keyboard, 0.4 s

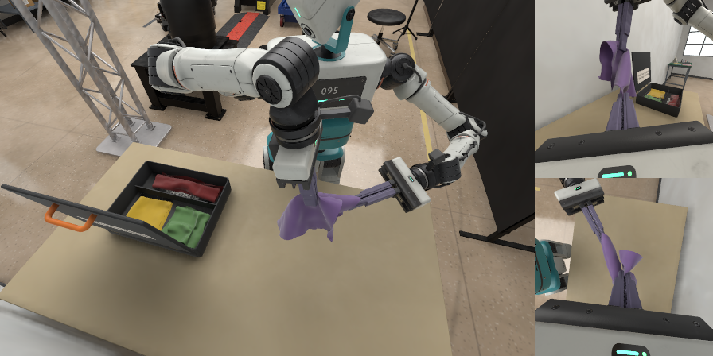R 78 398 256, 23 97 -4, -28 3 -96, 2. L 196 508 308, -94 13 -31, -33 -18 93, 2. Base. Camera 780, -2 79 61, 100 2 0

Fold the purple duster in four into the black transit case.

R> a2 f17 w3 k1 q1 l7 z2 L> d24 r23 e2 l13 x2
